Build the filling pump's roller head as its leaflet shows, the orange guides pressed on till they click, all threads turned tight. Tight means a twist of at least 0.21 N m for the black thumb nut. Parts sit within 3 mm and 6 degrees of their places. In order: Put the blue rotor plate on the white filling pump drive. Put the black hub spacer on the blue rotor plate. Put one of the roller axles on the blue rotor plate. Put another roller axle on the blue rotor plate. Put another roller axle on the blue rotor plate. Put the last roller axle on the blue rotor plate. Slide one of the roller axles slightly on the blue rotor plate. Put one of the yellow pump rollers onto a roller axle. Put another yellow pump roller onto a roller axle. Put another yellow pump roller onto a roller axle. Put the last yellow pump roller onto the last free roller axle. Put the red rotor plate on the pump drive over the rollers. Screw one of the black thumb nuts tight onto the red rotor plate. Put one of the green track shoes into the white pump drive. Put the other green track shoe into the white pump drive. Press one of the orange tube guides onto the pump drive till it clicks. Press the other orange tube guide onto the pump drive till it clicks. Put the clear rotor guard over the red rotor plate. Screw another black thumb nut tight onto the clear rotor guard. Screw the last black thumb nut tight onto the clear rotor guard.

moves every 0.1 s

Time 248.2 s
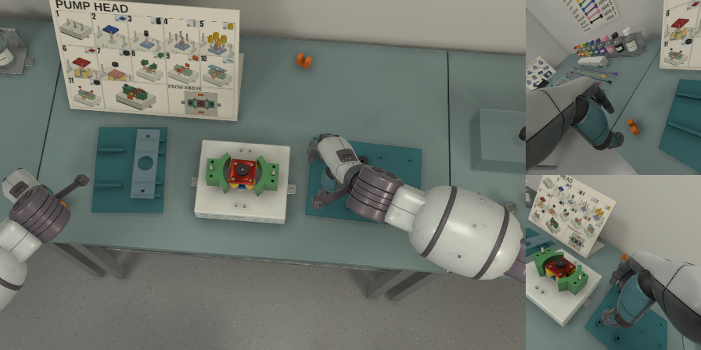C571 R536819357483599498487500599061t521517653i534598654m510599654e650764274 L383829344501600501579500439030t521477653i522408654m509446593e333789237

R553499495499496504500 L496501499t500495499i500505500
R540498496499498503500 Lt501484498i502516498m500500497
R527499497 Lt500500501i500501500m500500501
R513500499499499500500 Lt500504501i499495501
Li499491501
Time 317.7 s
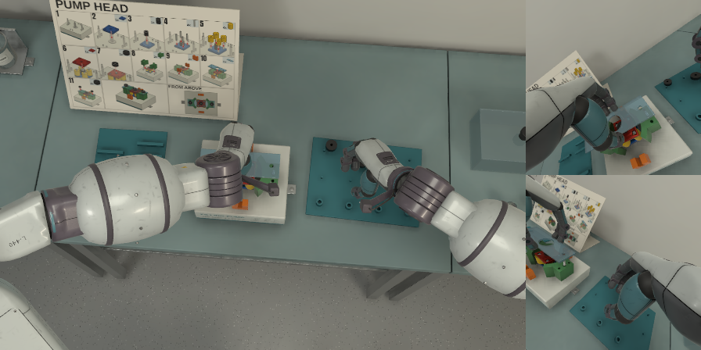C571 R554818354479598496483500599036t522530653i533586654m509586654e662771258 L493816362501600499491499400050t522478653i534408655m509408654e387729293

L500500500
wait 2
L502507498e497511507
L504514497500501500500t500476495e495521512
L503517498e496519511
L501513500
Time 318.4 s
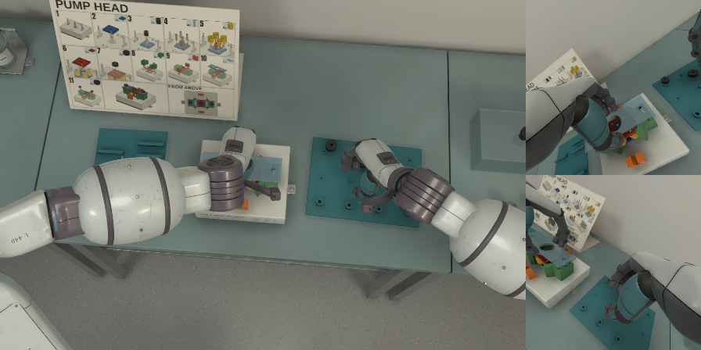C571 R554818354479598496483500599036t522530653i533586654m509586654e662771258 L494820361501600499491499400050t521478653i534408655m509408654e386735296

L501506500
hold
hold
hold
L500504500
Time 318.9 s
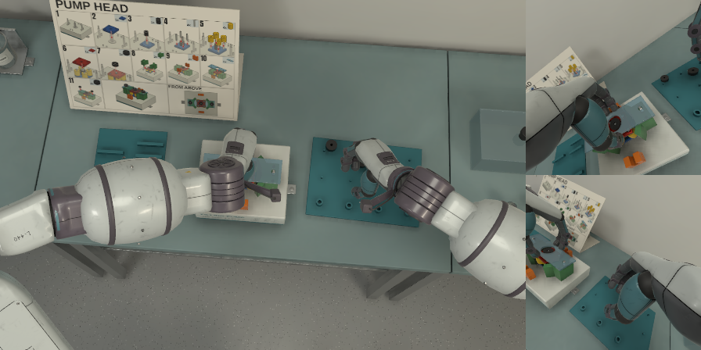C571 R554818354479598496483500599036t522530653i533586654m509586654e662771258 L495822361501600499491499400050t521478653i534408655m509408654e386736297

L500508500
L500510500
L500508500
hold
hold
hold
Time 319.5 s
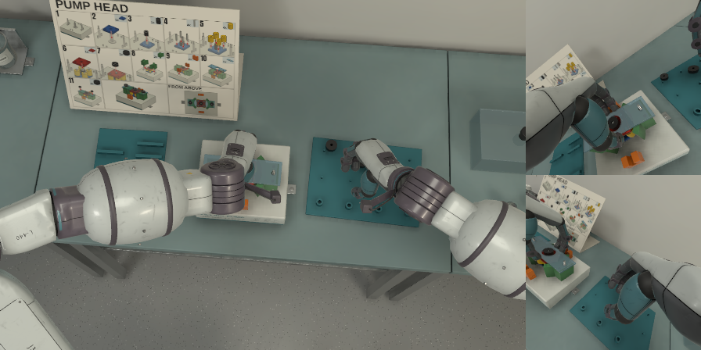C571 R554818354479598496483500599036t522530653i533586654m509586654e662771258 L495825361501600499491499400050t521478653i534408655m509408654e386736298

L500498500
L500492500
L500486500
L500483500t502475495
L500485500
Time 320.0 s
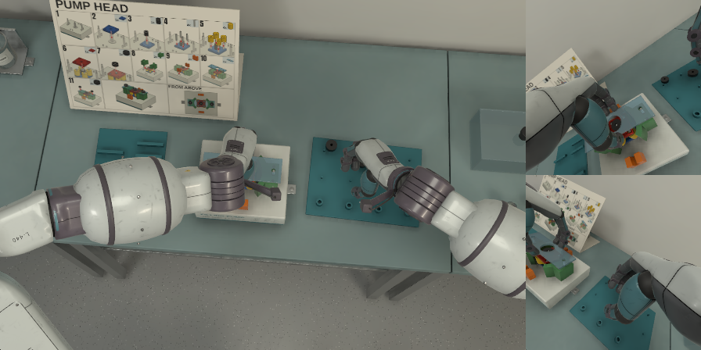C571 R554818354479598496483500599036t522530653i533586654m509586654e662771258 L495820361501600499491499400050t521478653i534408655m509408654e386734296

L500489500
hold
L500498500
hold
hold
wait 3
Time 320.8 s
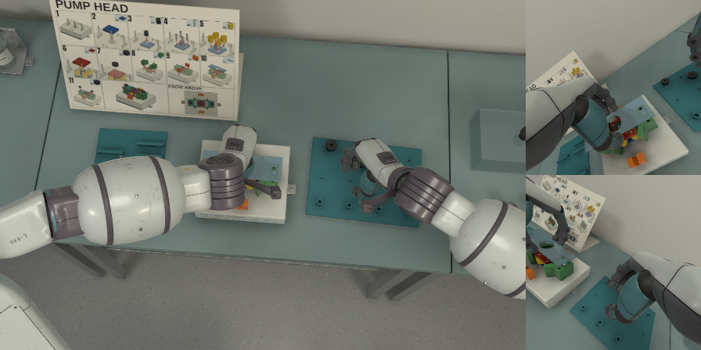C571 R554818354479598496483500599036t522530653i533586654m509586654e662771258 L495817361501600499490499400050t521478653i534408655m509408654e386733295

L500505500498499500500
L500510500497498500500e501506506
L500511500
L500508500
L500504500
